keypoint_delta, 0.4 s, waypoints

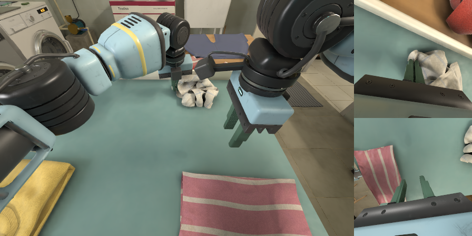R 116 245 178, -5 100 0, -1 0 100, 36. L -5 333 459, 3 98 18, 99 -6 16, 2. Base. Head 0 48. Camera 1148, 0 74 67, 100 0 0

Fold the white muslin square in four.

R500500500 L493492497492501501501499503
